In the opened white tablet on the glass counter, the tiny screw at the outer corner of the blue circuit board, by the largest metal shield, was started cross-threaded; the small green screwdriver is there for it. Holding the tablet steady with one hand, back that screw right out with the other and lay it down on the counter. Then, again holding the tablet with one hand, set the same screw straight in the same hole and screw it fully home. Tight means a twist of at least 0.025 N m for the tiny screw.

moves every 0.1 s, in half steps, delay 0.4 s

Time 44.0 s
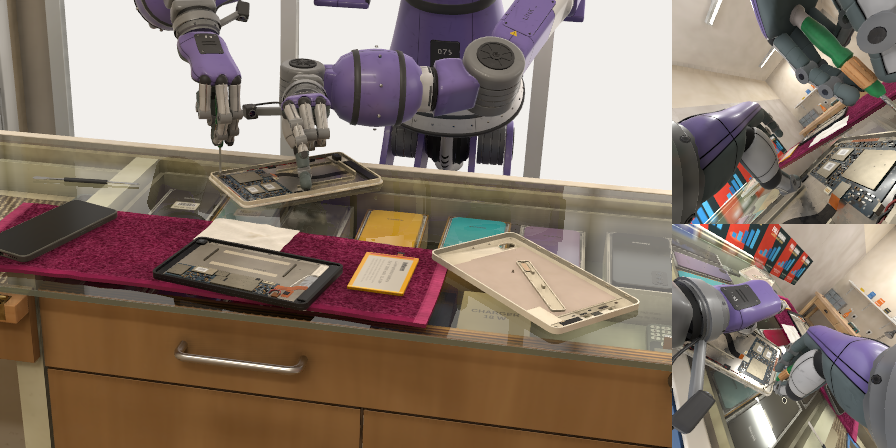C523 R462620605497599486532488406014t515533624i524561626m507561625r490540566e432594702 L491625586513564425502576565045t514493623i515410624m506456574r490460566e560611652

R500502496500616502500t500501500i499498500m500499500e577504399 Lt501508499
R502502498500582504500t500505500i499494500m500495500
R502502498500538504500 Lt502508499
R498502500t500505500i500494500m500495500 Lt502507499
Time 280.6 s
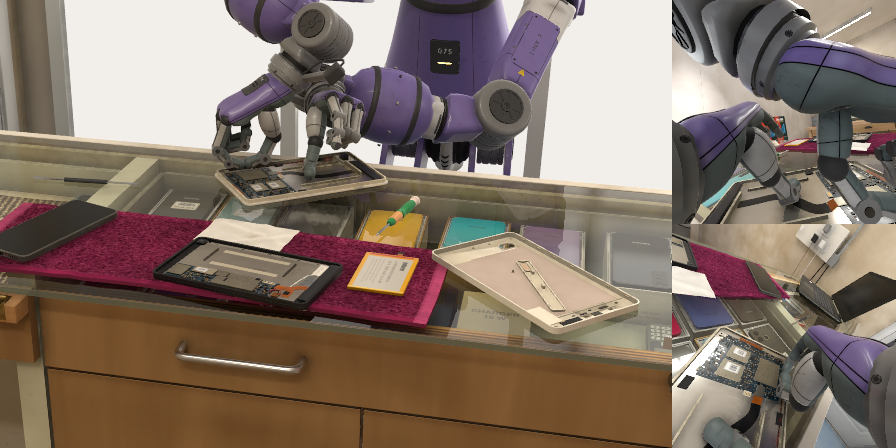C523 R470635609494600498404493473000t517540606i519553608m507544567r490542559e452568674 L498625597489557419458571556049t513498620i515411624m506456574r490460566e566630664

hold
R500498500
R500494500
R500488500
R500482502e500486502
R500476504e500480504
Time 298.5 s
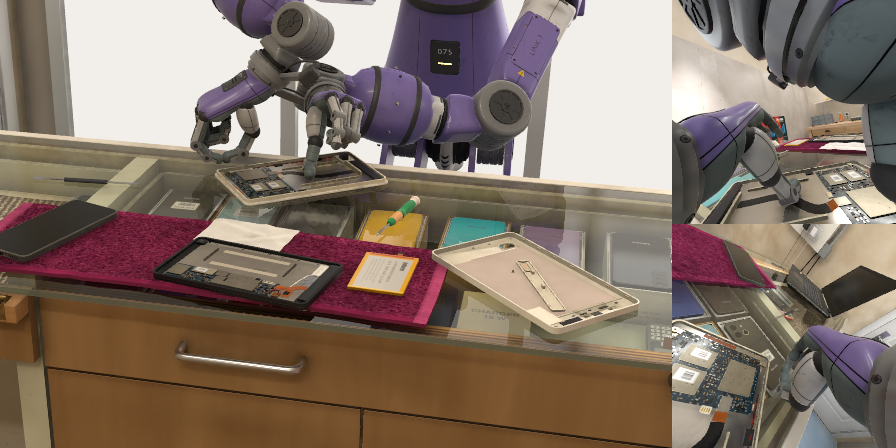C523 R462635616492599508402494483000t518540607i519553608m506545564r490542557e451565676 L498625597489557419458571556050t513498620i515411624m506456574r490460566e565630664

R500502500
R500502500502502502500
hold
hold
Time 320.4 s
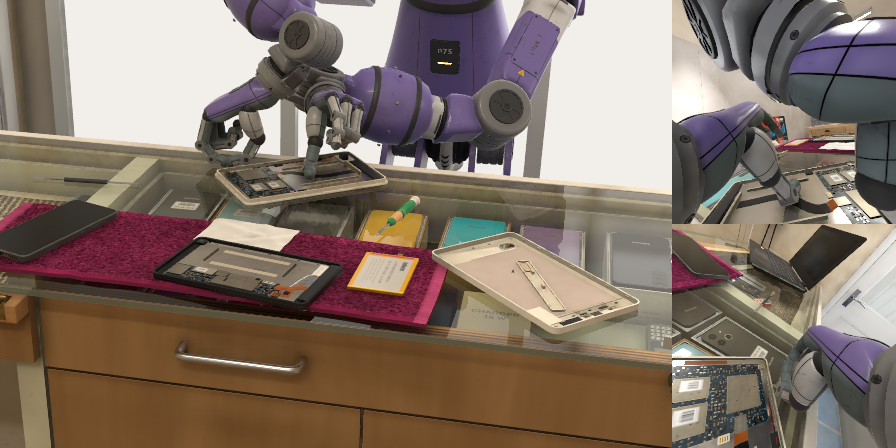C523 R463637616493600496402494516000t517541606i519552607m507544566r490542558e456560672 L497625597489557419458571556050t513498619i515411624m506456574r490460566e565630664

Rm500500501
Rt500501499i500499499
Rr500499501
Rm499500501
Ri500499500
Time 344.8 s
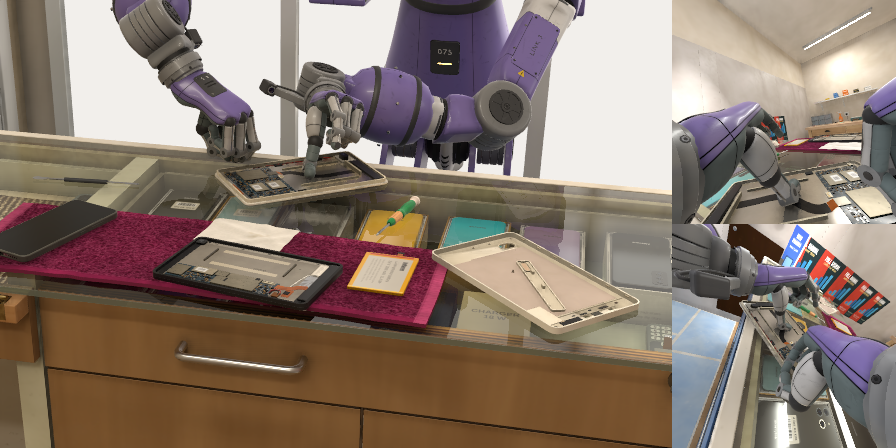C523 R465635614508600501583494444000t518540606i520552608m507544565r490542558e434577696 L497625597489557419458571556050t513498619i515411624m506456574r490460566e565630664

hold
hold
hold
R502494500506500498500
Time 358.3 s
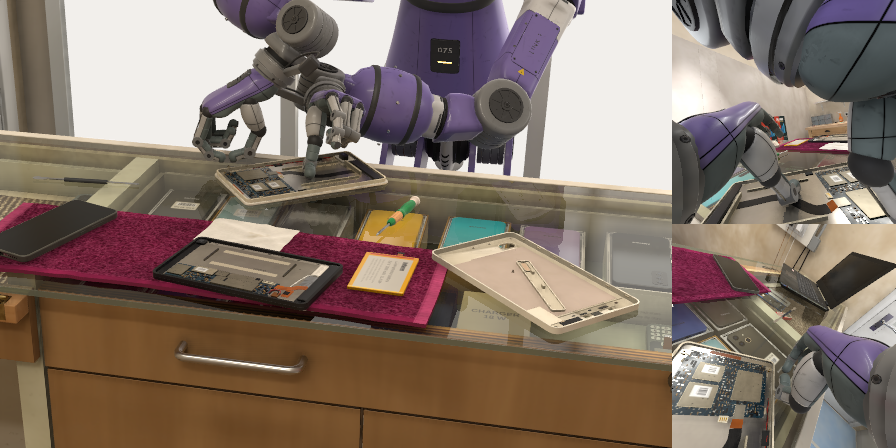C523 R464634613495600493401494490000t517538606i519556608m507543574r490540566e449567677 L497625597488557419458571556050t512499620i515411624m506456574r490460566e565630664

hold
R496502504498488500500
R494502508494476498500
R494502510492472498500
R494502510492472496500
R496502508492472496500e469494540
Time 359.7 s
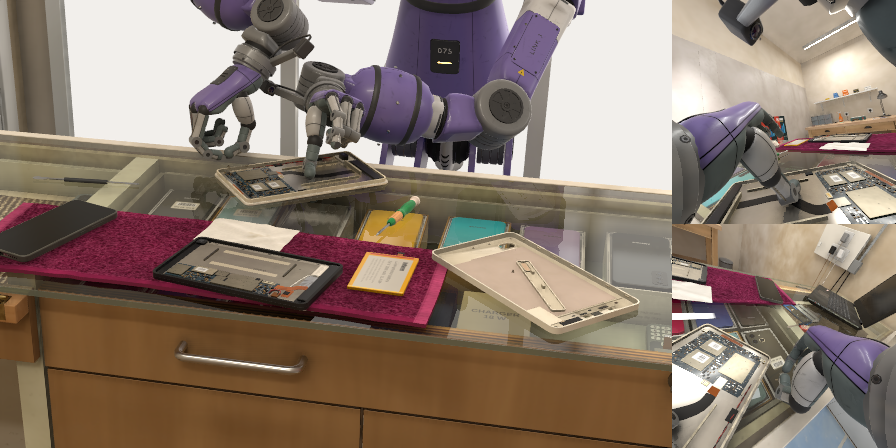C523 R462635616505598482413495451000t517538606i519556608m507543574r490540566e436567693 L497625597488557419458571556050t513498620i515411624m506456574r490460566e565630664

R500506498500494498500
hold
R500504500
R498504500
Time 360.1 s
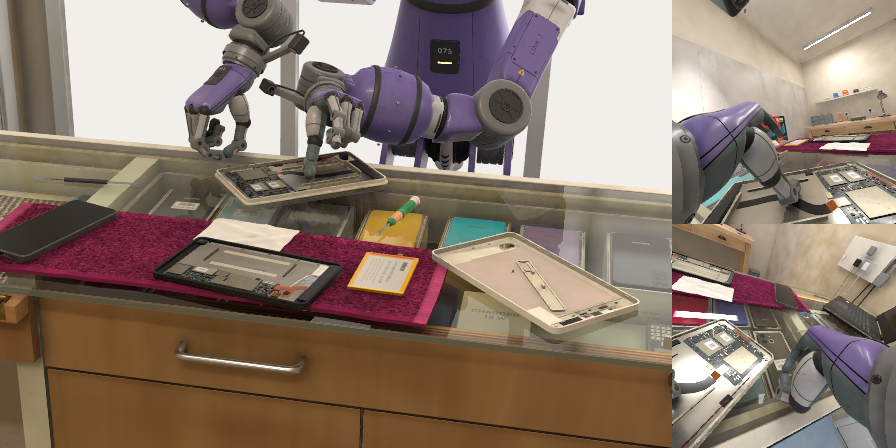C523 R462635616509598483424495435000t517538606i519556608m507543574r490540566e433568699 L497625597488557419458571556050t513498620i515411624m506456574r490460566e565630664

hold
hold
hold
hold
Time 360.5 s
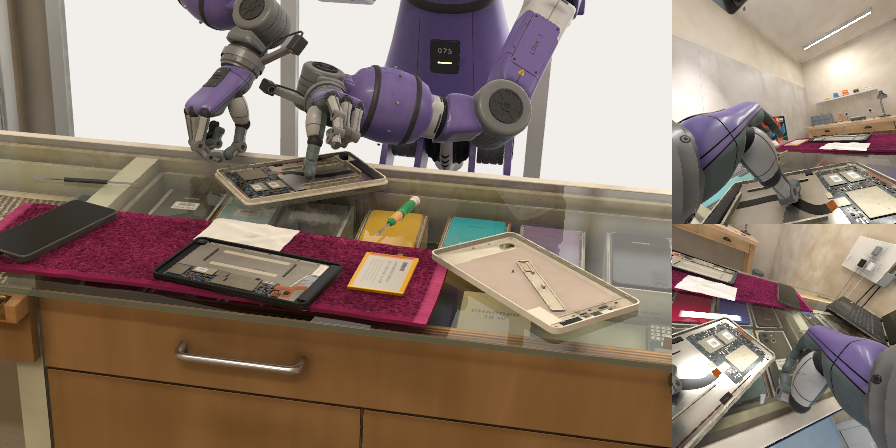C523 R462635617510598483425496434000t517538606i519556608m507543574r490540566e432569700 L497625597488557419458571556050t513498620i515411624m506456574r490460566e565630664

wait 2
R504502496
R506504494
R508506494
R506506496
R504504496
R500504498
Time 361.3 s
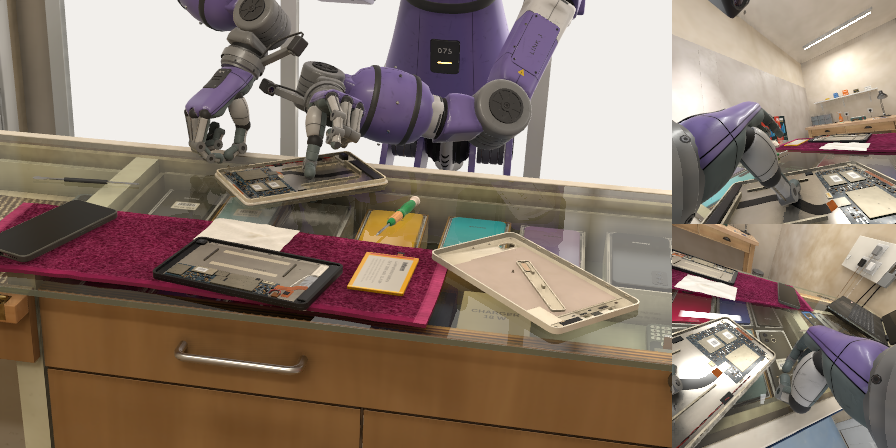C523 R462636616510598483425496434000t517538606i519556608m507543574r490540566e432569699 L497625597488557419458571556050t512498620i515411624m506456574r490460566e565630664

hold
R500504500
hold
hold
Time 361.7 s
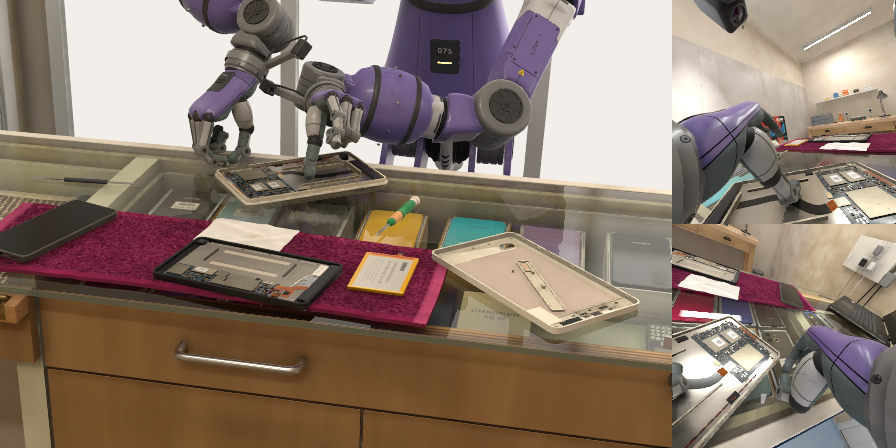C523 R463637615510598483425496435000t517538606i519556608m507543574r490540566e433569698 L497625597488557419458571556050t512498620i515411624m506456574r490460566e565630664

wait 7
R498502498
Re500494500
hold
hold
R500502500
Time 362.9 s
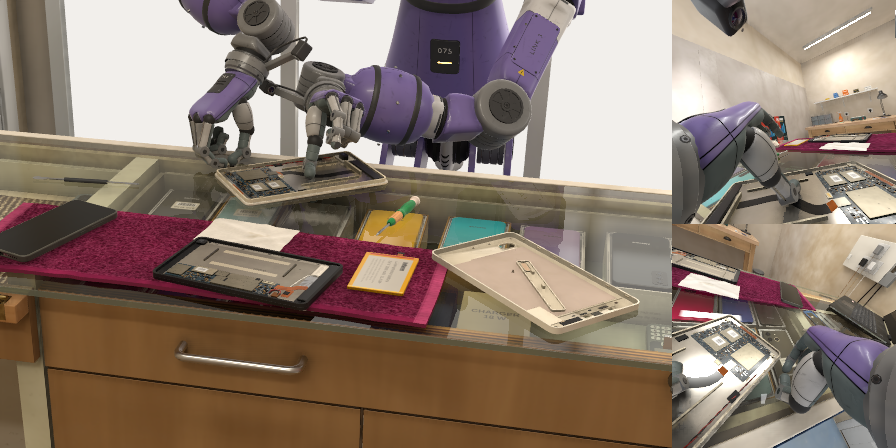C523 R463637615510598483425496435000t517538606i519556608m507543574r490540566e433569698 L497625597488557419458571556050t513498620i515411624m506456574r490460566e565630664

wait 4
R500502500
hold
hold
R500502498
hold
hold
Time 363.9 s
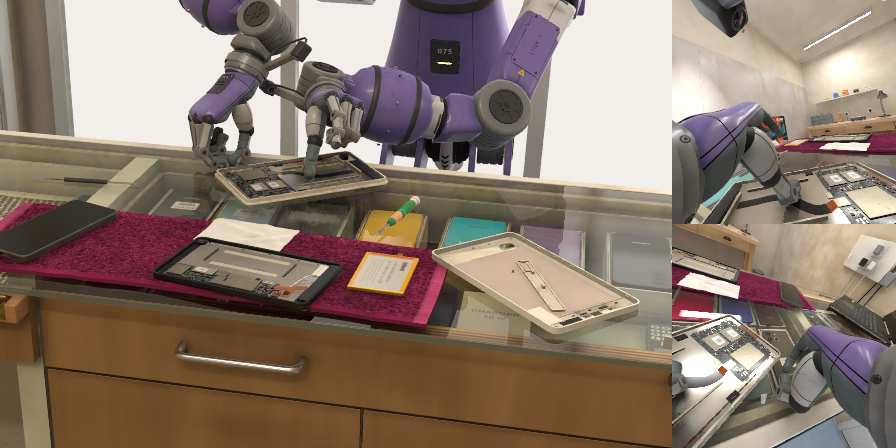C523 R463637616510598483425496434000t517538606i519556608m507543574r490540566e433569698 L497625597488557419458571556050t513498620i515411624m506456574r490460566e565630664

Rt501500500
hold
hold
Rt500504500i501495500
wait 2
Rt500499500i500499499
Rt500502498i500497497m500500499r500501499
Rt500503498i500496497m500500497r500500497
hold
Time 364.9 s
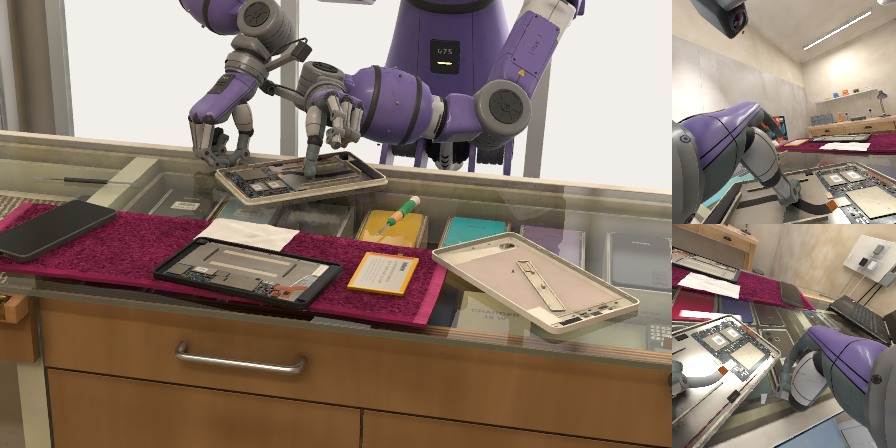C523 R463638615510598483425496435000t518540606i519553609m507543574r490540566e433569697 L497625597488557419458571556050t513498620i515411624m506456574r490460566e565630664

Rm500500497r500500497
Rm500500497r500500497
Rm500500497
Rm500500497r500500497
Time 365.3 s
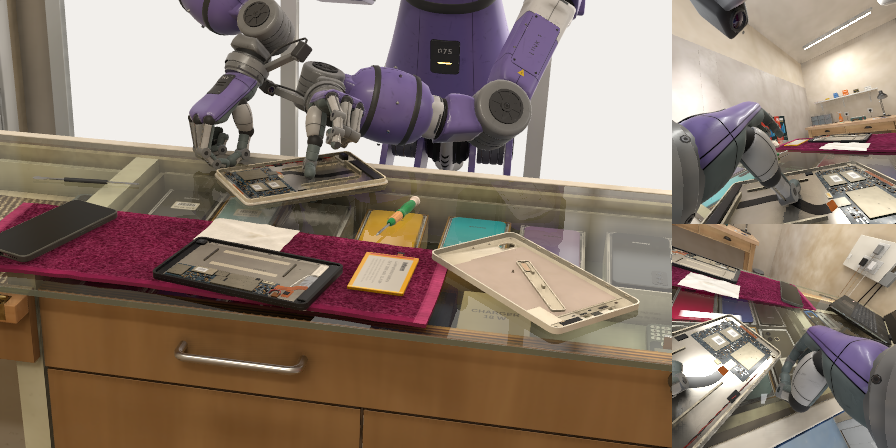C523 R463638615510598483425496435000t518540606i519553608m507543572r490540564e433569697 L497625597488557419458571556050t513498620i515411624m506456574r490460566e565630664

hold
Rm500500497r500501498
hold
hold
Rm500501498r500501499
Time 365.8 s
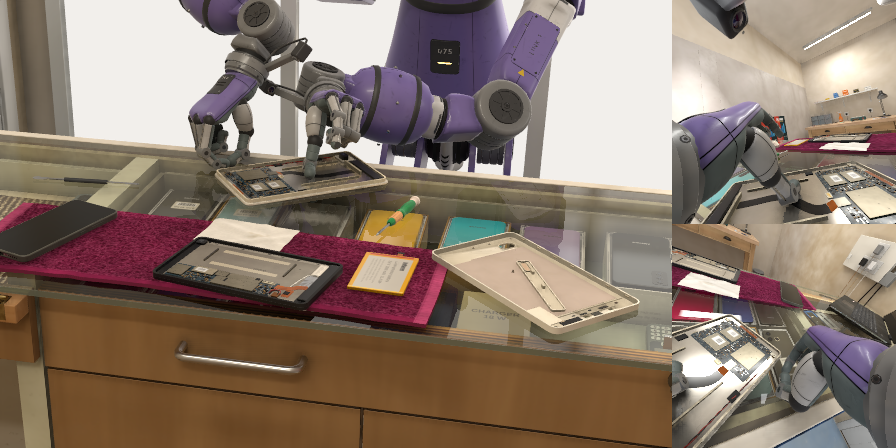C523 R463638615510598483425496435000t518540606i519553608m507544568r490540560e433569697 L497625597488557419458571556050t513498620i515411624m506456574r490460566e565630664

R500500500
R500498500
hold
R498496498t500503499i500498499m500500501
R498496498t500502499m499500502r500500501
R498496498m499499503r500500502
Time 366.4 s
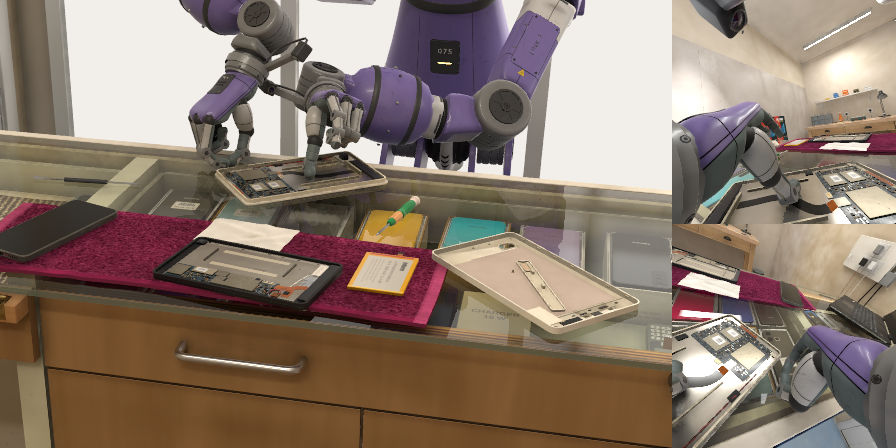C523 R463637616510598483425496434000t518540606i519553608m507545564r490542558e433569697 L497625597488557419458571556050t513498620i515411624m506456574r490460566e565630664

R500496498
Rm500500502
R500500500
hold
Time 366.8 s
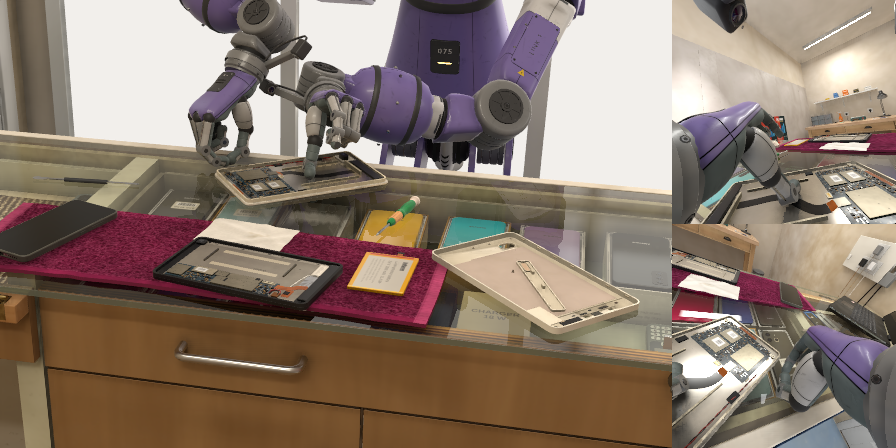C523 R463637615510598483425496434000t518540606i519553608m506544565r490542558e433568698 L497625597488557419458571556050t513498620i515411624m506456574r490460566e565630664

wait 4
R500498498
R502496498502502502500
R504490500
R506486500504504502500
R504482500504506502500
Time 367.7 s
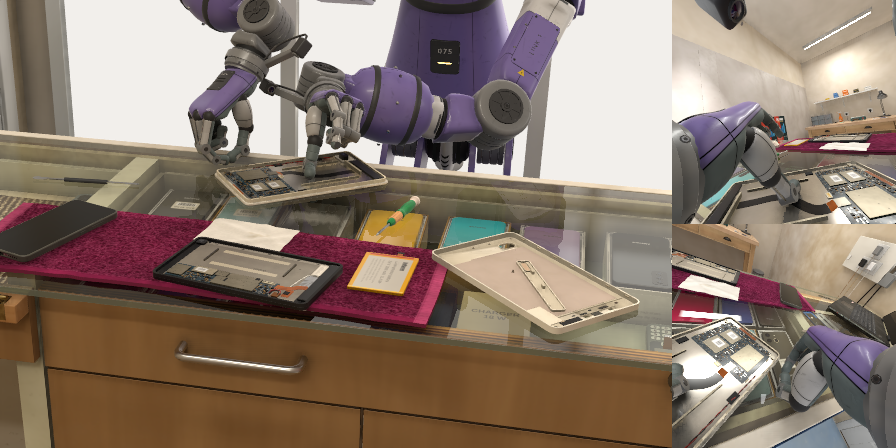C523 R463636616510598483425496435000t518540606i519553608m506544567r490542560e433568698 L497625597488557419458571556050t513498620i515411624m506456574r490460566e565630664

R506478500506508504500
R508476500506508504500
R510474500506508504500
R508472500508510504500e516476482
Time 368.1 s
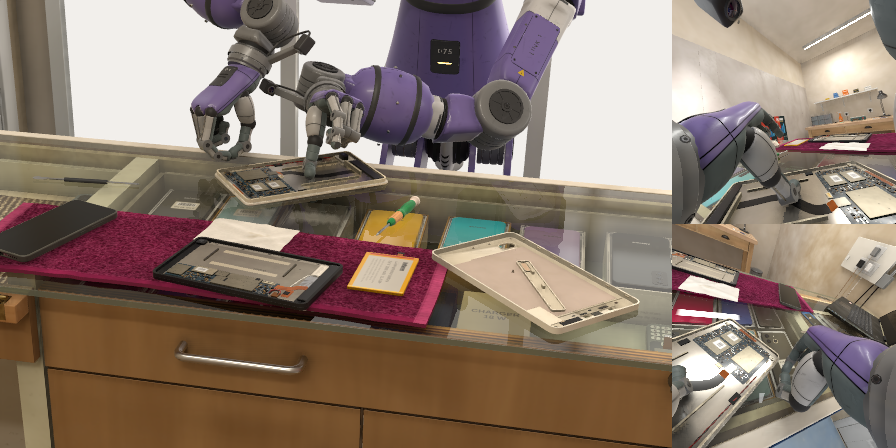C523 R464634616508598484423496436000t518540606i519553608m506544567r490542560e434567697 L497625597488557419458571556050t513498620i515411624m506456574r490460566e565630664

R510470500508510504500e518476480
R510470500508510504500e518474482
R510470500508510504500
R508472500508510504500
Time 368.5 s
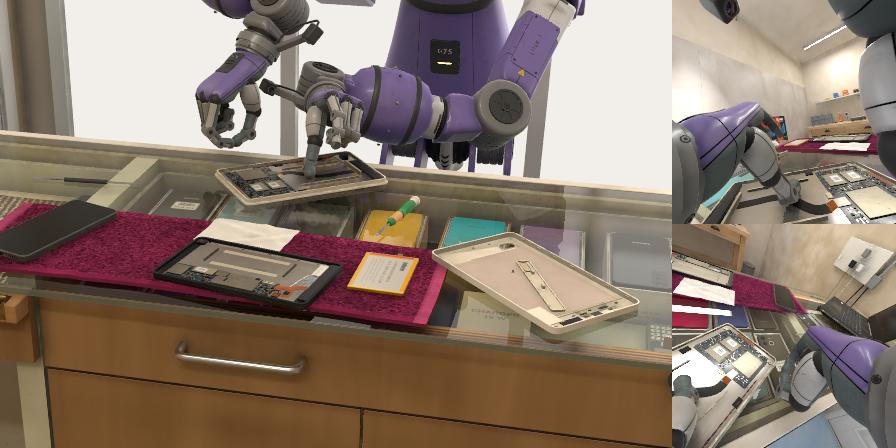C523 R465629616505599487420496440000t518540606i519553608m506544567r490542560e436564694 L497625597488557419458571556050t513498620i515411624m506456574r490460566e565630664

R508472500506508502500
R508474498506508502500
R508476500506508502500
R506480500506506502500
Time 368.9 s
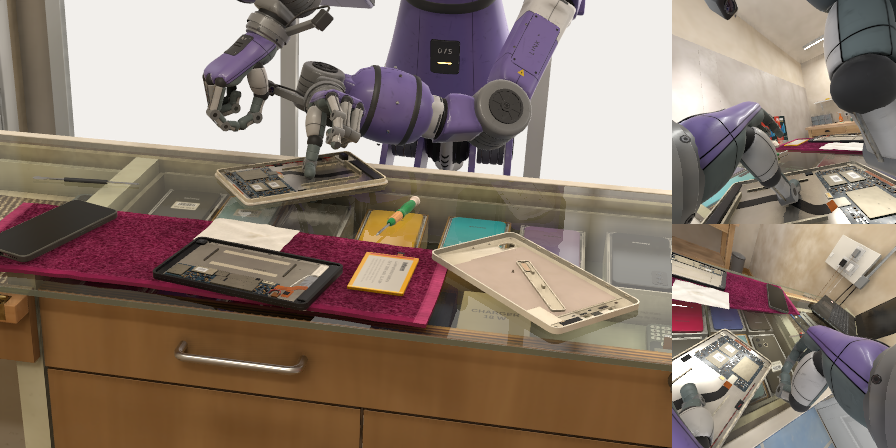C523 R467623617501600493416497446000t518540606i519553608m506544567r490542560e440559690 L497625597488557419458571556050t512498620i515411624m506456574r490460566e565630664

R504484500504504502500
R502490500504504502500
R502494498
hold
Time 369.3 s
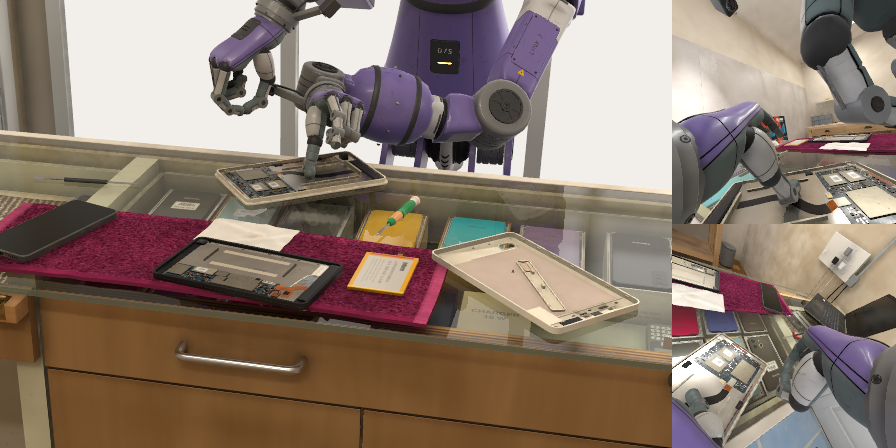C523 R469617617500600497413498451000t518540606i519553608m506544567r490542560e443556687 L497625597488557419458571556050t512498620i515411624m506456574r490460566e565630664

hold
hold
hold
hold
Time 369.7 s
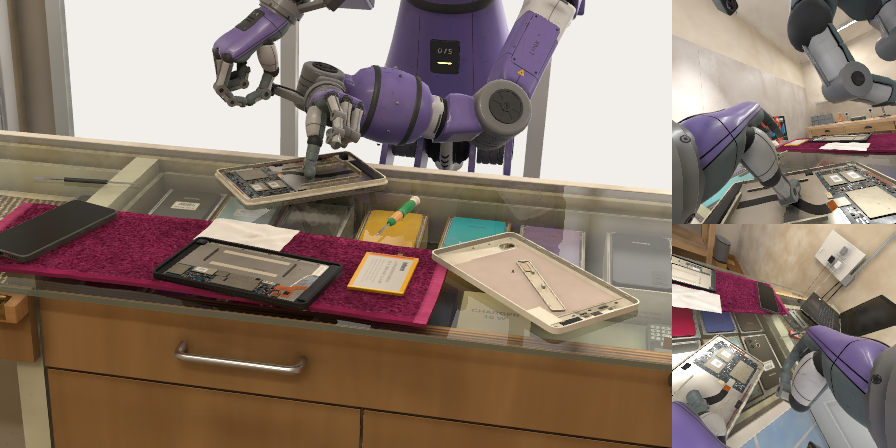C523 R470615617498600500412498453000t518540606i519553608m506544567r490542560e444555686 L497625597488557419458571556050t513498620i515411624m506456574r490460566e565630664

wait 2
R500500498500504500500
R500500498500508500500
R500502500500516500500
R500502500500522502500
R500502498500528502500
R500502498500534502500e524492478
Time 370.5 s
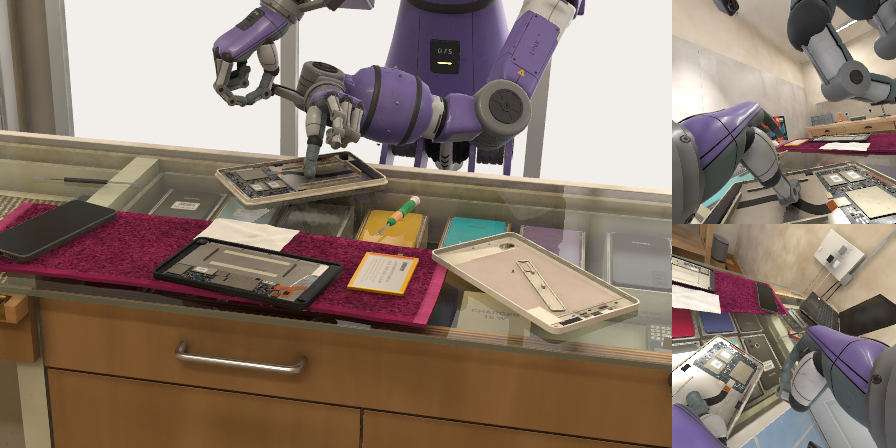C523 R470614617498600500411498455000t518540606i519553608m506544567r490542560e444555686 L497625597488557419458571556050t512498620i515411624m506456574r490460566e565630664

R500502500498536502500
R500500500498538504500
R502502500500540504500e534488474
R502502498500540502500
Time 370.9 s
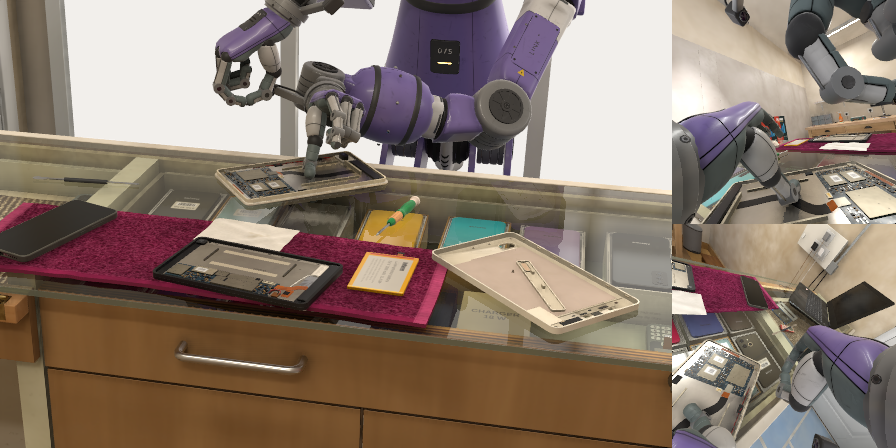C523 R470615617498600500404498471000t518540606i519553608m506544567r490542560e447555683 L497625597488557419458571556050t513498620i515411624m506456574r490460566e565630664

R500500498500538502500e532490478
R500504500502534502500e530496478
R500502498502530502500e530490482
R500502498500524502500
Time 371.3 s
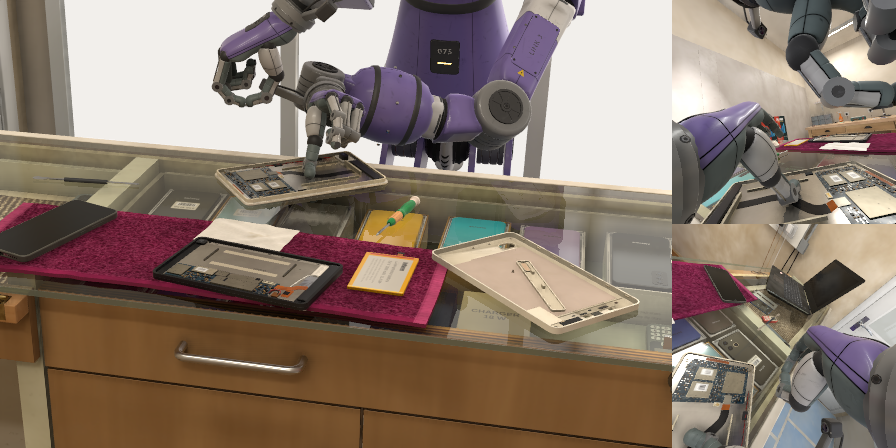C523 R470615617495600500400495499000t518540606i519553608m506544567r490542560e453553677 L497625597489557419458571556050t512498620i515411624m506456574r490460566e565630664

R500500498500518502500
R500502500500512502500
R500502500500506500500
hold
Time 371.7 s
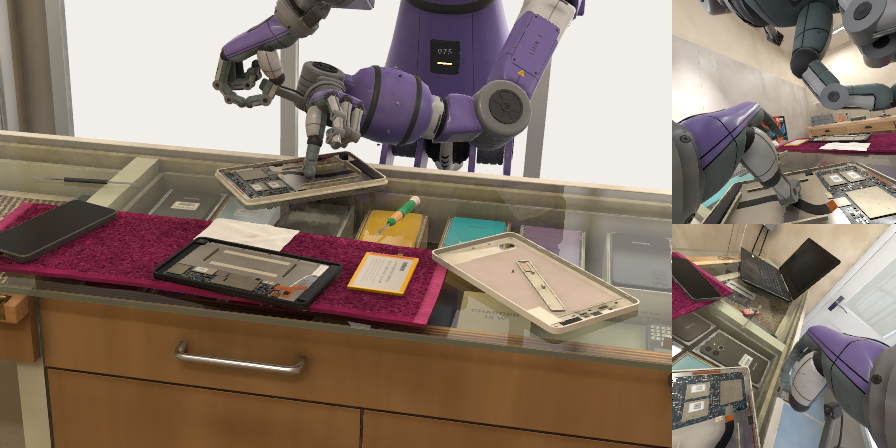C523 R470615617494600502403494522000t518540606i519553608m506544567r490542560e459552673 L497625597488557419458571556050t513498620i515411624m506456574r490460566e565630664

hold
hold
hold
hold
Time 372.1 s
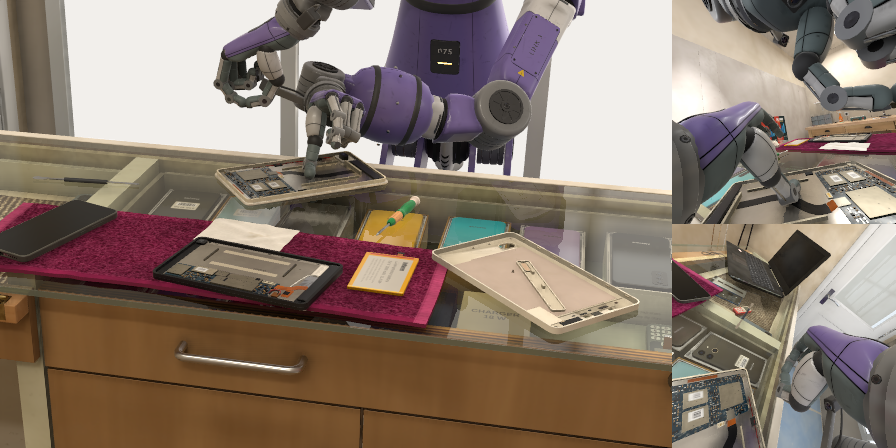C523 R470615617493600502405493530000t518540606i519553608m506544567r490542560e461552672 L497625597488557419458571556050t513498620i515411624m506456574r490460566e565630664

hold
R498502498500498500500
R498504498500494500500
R496508498498490500500
R496510498498486500500
R494512498496482500500
R494516498496478500500e486492514
R494518500496474500500e480498516
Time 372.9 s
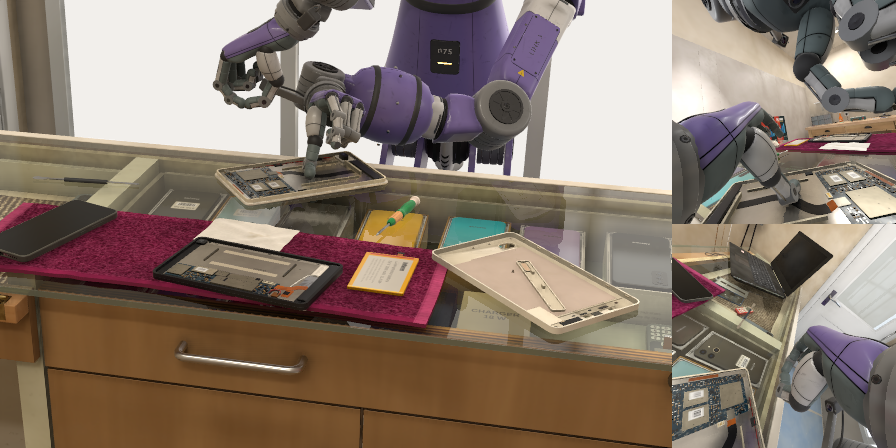C523 R470616617493600502404493527000t518540606i519553608m506544567r490542560e461552672 L497625597488557419458571556050t513498620i515411624m506456574r490460566e565630664

R494520498496470500500e476502518
R492522498494468500500e472504522
R490524498494468500500e472506522
R490524498494466498500e468508526
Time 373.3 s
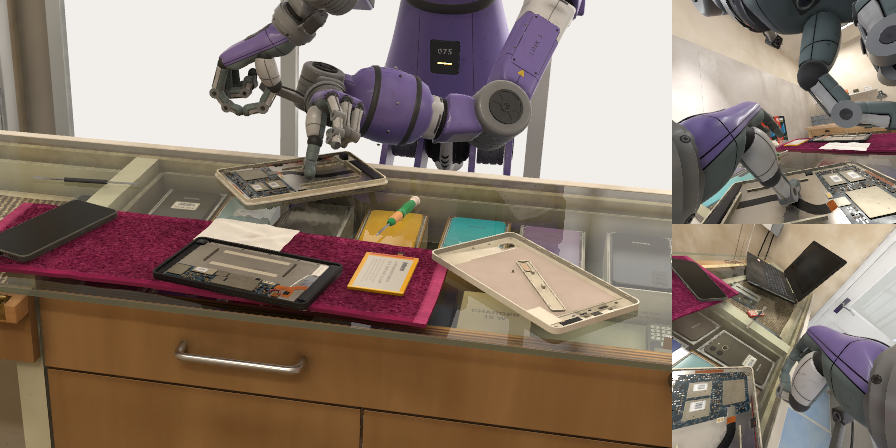C523 R469619617493600498401494513000t518540606i519553608m506544567r490542560e458552674 L497625597488557419458571556050t513498620i515411624m506456574r490460566e565630664

R490524498494464498500e468506528
R490526498494464498500
R490526498496464496500e462522533
R490526498496464496500e458536535
